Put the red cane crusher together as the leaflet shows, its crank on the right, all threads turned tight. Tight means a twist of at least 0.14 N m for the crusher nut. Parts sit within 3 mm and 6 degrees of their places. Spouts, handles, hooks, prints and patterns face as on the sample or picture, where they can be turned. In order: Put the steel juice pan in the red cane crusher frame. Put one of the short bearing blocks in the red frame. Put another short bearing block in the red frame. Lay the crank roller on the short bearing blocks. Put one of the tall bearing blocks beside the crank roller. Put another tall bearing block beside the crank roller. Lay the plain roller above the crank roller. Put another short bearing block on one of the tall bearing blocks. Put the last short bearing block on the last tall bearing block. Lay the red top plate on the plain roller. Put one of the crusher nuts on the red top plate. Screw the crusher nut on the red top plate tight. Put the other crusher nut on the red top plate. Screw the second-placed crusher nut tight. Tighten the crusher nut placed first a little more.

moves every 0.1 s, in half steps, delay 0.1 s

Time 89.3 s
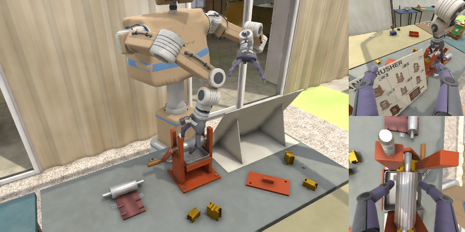C529 R504651464463593500455482588054t500464646i500535646e489549465 L575600521484550415401489512126t500575646i500426647e612588621

R498488501499502498500
R497476499498504497500
R496462493492510491500
R495450484487518482500
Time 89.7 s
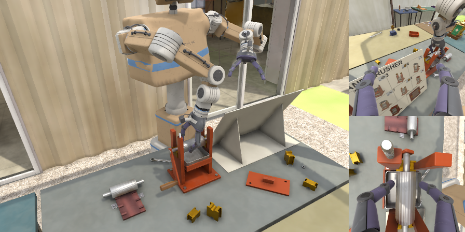C529 R504647463466594499458486590054t500465646i500535646e486546463 L575600521484550415401489512126t500575646i500426647e612588621

R494444475480528472500
R493442469478538464500
R493442467477544460500
R492440465480546456500
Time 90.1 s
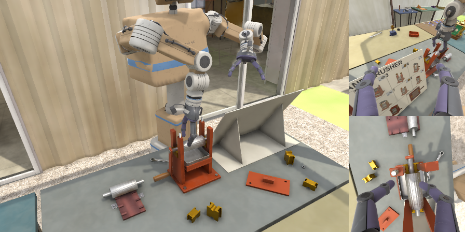C529 R504636457488599489482508598054t500465646i500535646e468537457 L575600521484550415401489512126t500575646i500426647e612588621

R492442465481544455500
R494442464485544453500e396480492
R494440468489544453500e395490497
R494440475493544450500
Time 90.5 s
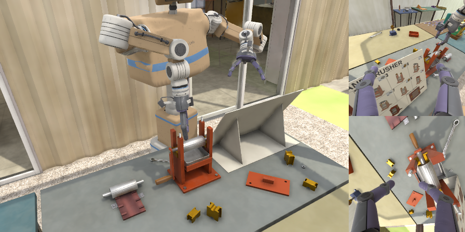C529 R504624449516596478518519596054t500465646i500535646e446533454 L575600521484550415401489512126t500575646i500426647e612588621

R495438484495542451500
R494442494497536454500
R497452499500528462500
R497466502500520474500
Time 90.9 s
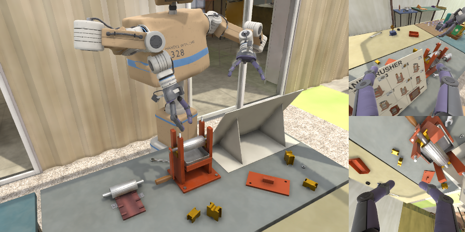C529 R503612446539587468548510587054t500465646i500535646e427536456 L575600521484550415401489512126t500575646i500426647e613588621

R499482503501510487500
hold
hold
hold
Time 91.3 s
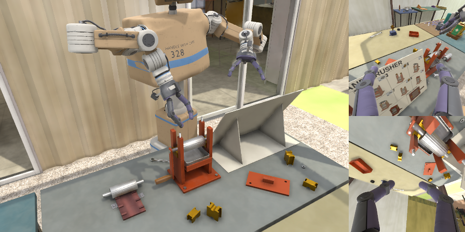C529 R503610446542584467552507585054t500465646i500535646e424537457 L575600521484550415401489512126t500575646i500426647e613588620

hold
hold
R498496504
hold
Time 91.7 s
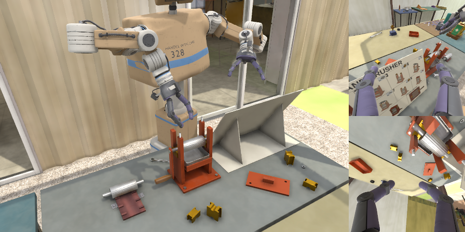C529 R503610446542585467552507585054t500465646i500535646e424537457 L575600521484550415401489512126t500575646i500426647e613588620

hold
hold
hold
B500500498
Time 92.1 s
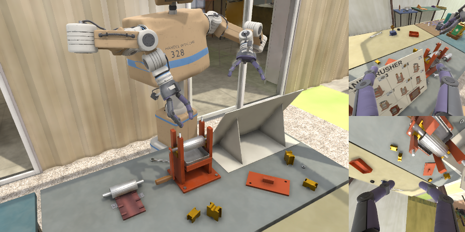C529 R503610446542585467552507585054t500465646i500535646e424537457 L575600521484550415401489512126t500575646i500426647e613588620

B500501491
B499503482
B498504471
B498505461
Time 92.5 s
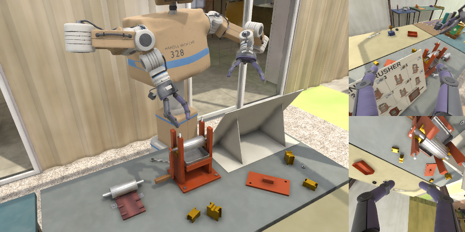C529 R497610447540585465556507582054t500465646i500535646e418537461 L572600518480550416402489517126t500575646i500426647e615588615

R499496506 B498506452
B497507444
B496508436
B496510428
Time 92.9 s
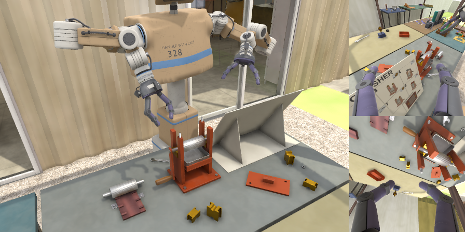C529 R478610451535585459568507573054t500465646i500535646e403537477 L563600509467550420406489532126t500575646i500426647e621588599

B496511422
B496511420
B496510419
B496511415
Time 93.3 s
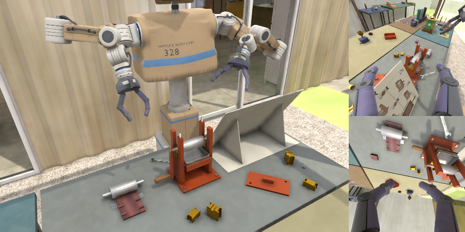C529 R452610462524585452583507555054t500465646i500535646e384537505 L548600499449550430416489553126t500575646i500426647e625588573

B496511417
B496511417
B496511420
B496510426
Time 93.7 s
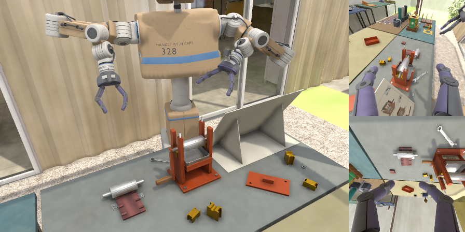C529 R428610479513585448594507534054t500465646i500535646e373537537 L530600492434550444431489571126t500575646i500426647e622588546

B497509432
B497508440
B497507445
B498506455
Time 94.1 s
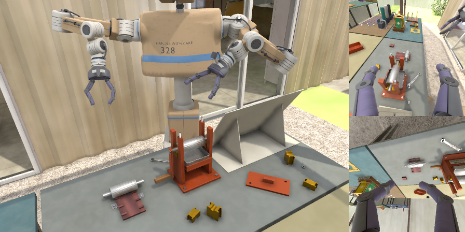C529 R413610496503585447598507516054t500465646i500535646e369537563 L516600490425550457445489582126t500575646i500426647e616588526

B498505463
B498503474
B499502485
hold
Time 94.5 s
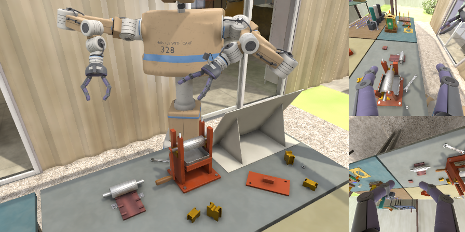C529 R408610504498584447599507508054t500465646i500535646e369537574 L510600490422550463452489587126t500575646i500426647e612588518

hold
hold
hold
hold
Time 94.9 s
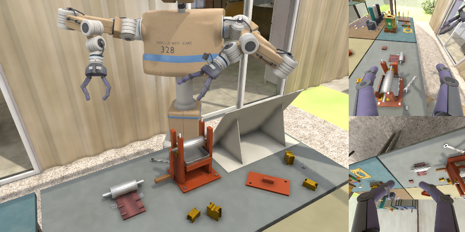C529 R408610504498585447599507508054t500465646i500535646e369537574 L510600490422550463452489587126t500575646i500426647e612588518

hold
hold
hold
hold
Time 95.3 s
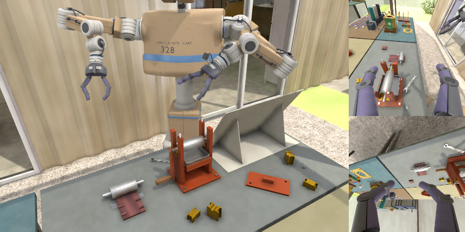C529 R408610504498585447599507508054t500465646i500535646e369537574 L510600490422550463452489587126t500575646i500426647e612588518

hold
L515502493511494503500t500491500i500510500
L527506483523486507500t500488500i500512500
L543510471538478512500t500489500i500511500
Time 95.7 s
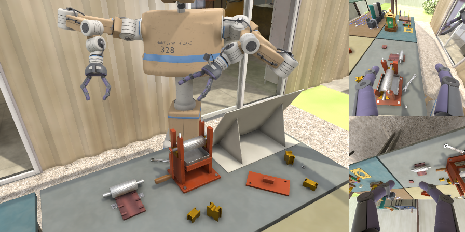C529 R408610504498585447599507508054t500465646i500535646e369537574 L512601488422551463448481583115t500566646i500435647e615587519

L557514462547470515500t500492500i500511500
L563516458553466517500t500494500i500511500
L567518456554462515500t500495500i500511500
L567518456556462514500t500494500i500511500
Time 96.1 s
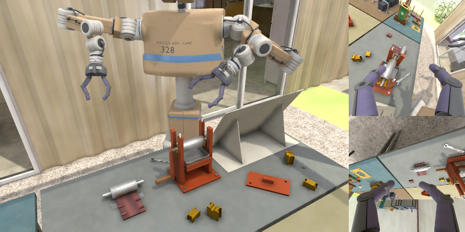C529 R408610504498585447599507508054t500465646i500535646e369537574 L524604479425556465435448556093t500557646i500448647e622585524

L565518457554460515500t500493500i500511500
L567520463554458515500t500492500i500511500
L569522471552458512500t500492500i500511500
L569526483550458509500t500492500i500512500
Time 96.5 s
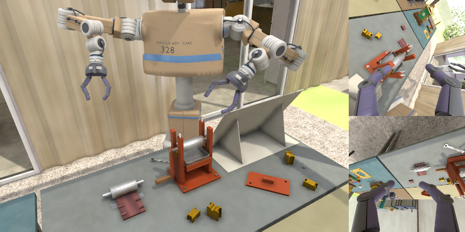C529 R408610504498585447599507508054t500465646i500535646e369537574 L538609471429562467432427510070t500548646i500461647e627582527

L570530491547456508500t500492500i500511500
L571534496546452506500t500492500i500505500
L571536500546450506500t500489500i500504500
L569534501544450506500t500488500
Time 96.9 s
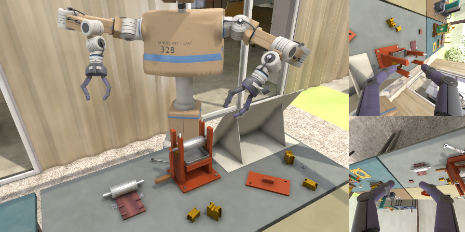C529 R408610504498585447599507508054t500465646i500535646e369537574 L553617469436570467441428463051t500537647i500470647e631580532

L570534503542450507500t500493498i500514496
L569536504541448505500t500496500i500501500
L565540506539448506500t500499500
L563544510539446506500i500495501
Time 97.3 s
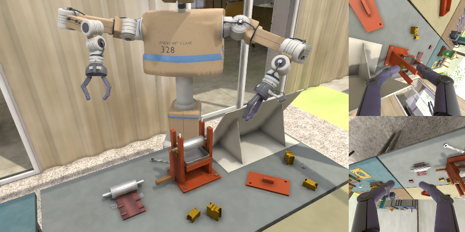C529 R408610504498585447599507508054t500465646i500535646e369537574 L568625469445577467465443426038t500529646i500474646e635579537

L562546513539446506500
L558548513536444505500
L559550515536442505500
L556550517534442505500
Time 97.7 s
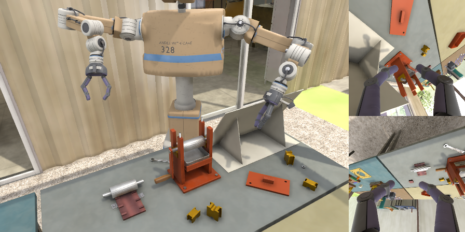C529 R408610504498585447599507508054t500465646i500535646e369537574 L581636472454583469503466406040t500529646i500473646e637578541

L556548517531442504500
L556548517530442503500
L558550518530440503500
L556548517528440499500
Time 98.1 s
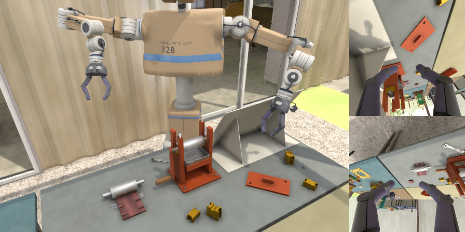C529 R408610504498585447599507508054t500465646i500535646e369537574 L593647475465589471543488411040t500529646i500472646e639579544

L554546518527440497500
L555546520524438497500
L555548520520436494500
L555546520517436494500
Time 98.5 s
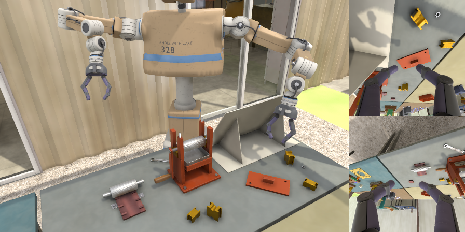C529 R408610504498585447599507508054t500465646i500535646e369537574 L605658478479594474578501437040t500529646i500472646e638581545

L555548520517436494500
L553544517513438494500
L547540515510442494500
L537532514507454496500
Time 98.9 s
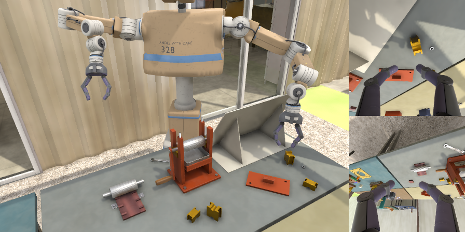C529 R408610504498585447599507508054t500465646i500535646e369537574 L617668481493597478597502478040t500529646i500472646e637584546

L526522512504468495500
L513510506501482497500
hold
hold
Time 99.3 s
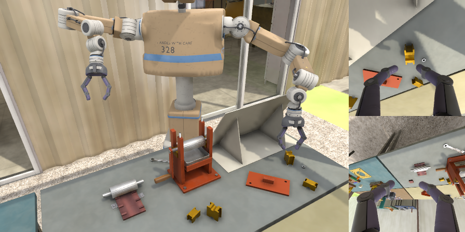C529 R408610504498585447599507508054t500465646i500535646e369537574 L621671483498598479600501493040t500529646i500472646e637586546

L499496503
hold
hold
hold
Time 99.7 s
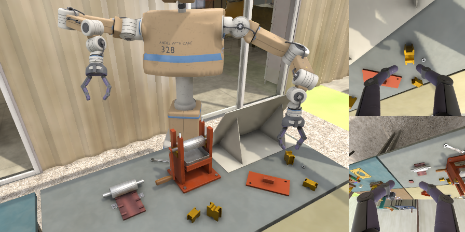C529 R408610504498585447599507508054t500465646i500535646e369537574 L621671483498598479600500493040t500529646i500472646e637586546

L504504507502498499500
L509512511
L510526513500496500500
L509536511
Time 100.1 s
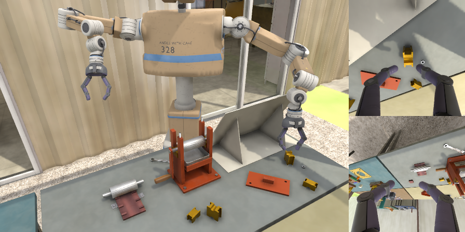C529 R408610504498585447599507508054t500465646i500535646e369537574 L622674484499598480600500495040t500529646i500472646e637587547

L504540507
L500538504
L499528503
L499516503
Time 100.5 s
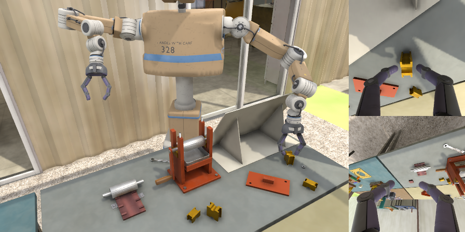C529 R408610504498585447599507508054t500465646i500535646e369537574 L623683484499598480600500495040t500529646i500472646e634591547

L499506503
hold
hold
Lt500495500i500505500
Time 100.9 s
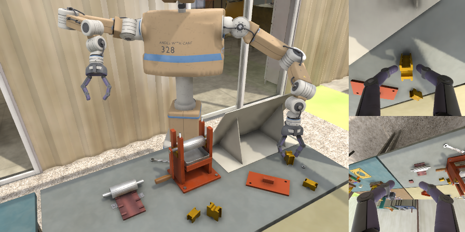C529 R408610504498585447599507508054t500465646i500535646e369537574 L623684485499598479600500495040t500529646i500472646e634591547

hold
Lt500495500
Lt500495500i500504500
Lt500495500i500504500
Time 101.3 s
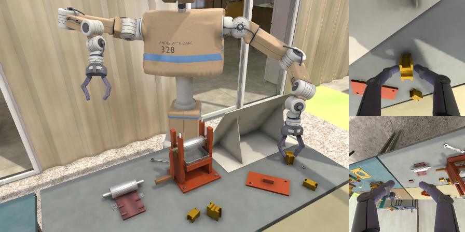C529 R408610504498585447599507508054t500465646i500535646e369537574 L623684485499598479600500495028t500522646i500478646e634591547

Lt500495500i500504500
Lt500495500i500504500
Lt500494498i500509497
Lt500482492i500527488
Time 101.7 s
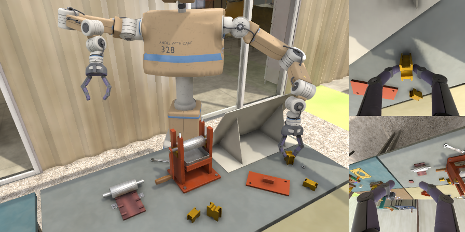C529 R408610504498585447599507508054t500465646i500535646e369537574 L623684485499598479600500495022t500519646i500480647e634591547

Lt500471484i500541475
Lt500469482i500544471
Lt500468482i500545471
Lt500469482
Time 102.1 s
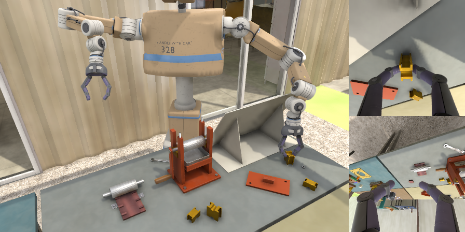C529 R408610504498585447599507508054t500465646i500535646e369537574 L623684485499598479600500495019t500517645i500481646e634591547

hold
hold
hold
hold
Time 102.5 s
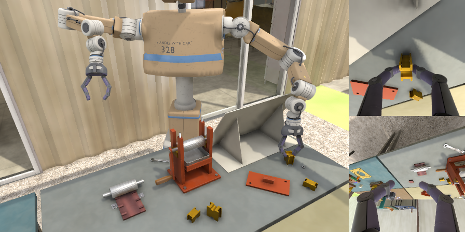C529 R408610504498585447599507508054t500465646i500535646e369537574 L623684485499598479600500495019t500517645i500481646e634591547

L498492504
hold
hold
hold
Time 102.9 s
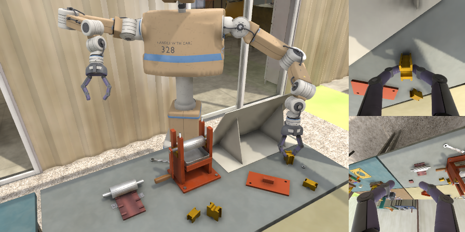C529 R408610504498585447599507508054t500465646i500535646e369537574 L623684485499598479600500495019t500517645i500481646e634591547

hold
hold
hold
L497482499
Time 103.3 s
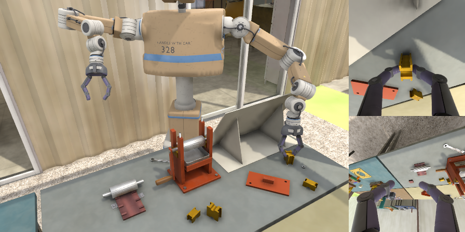C529 R408610504498585447599507508054t500465646i500535646e369537574 L623684485499598479600500495019t500517645i500481646e634591547

L493470497498498501500
L485450488496496505500
L472432478495496510500
L456416459489494516500
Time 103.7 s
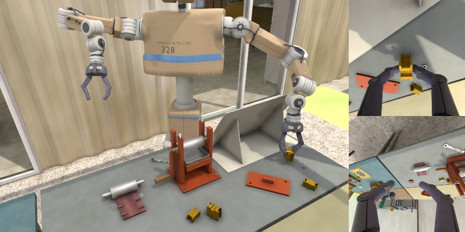C529 R408610504498585447599507508054t500465646i500535646e369537574 L620675482496597477600504497019t500517645i500481646e636588547

L445410450488490522500
L439408444487490525500
L437404440487490525500
L433404450490490518500
